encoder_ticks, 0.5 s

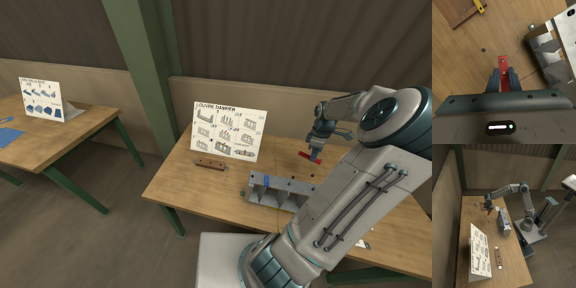R joints 51 24 28 100 -25 67 116, 453 -273 179, -17 -13 -98, -77 63 5, 17. Torso joints 464. Base. Camera 6 153 679, 72 3 -69, 4 -100 0
2632,2327,2371,3184,1767,2806,3367,17,464,0,0,2048

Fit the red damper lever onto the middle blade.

2612,2132,2328,3354,1949,2848,3697,0,464,0,0,2048
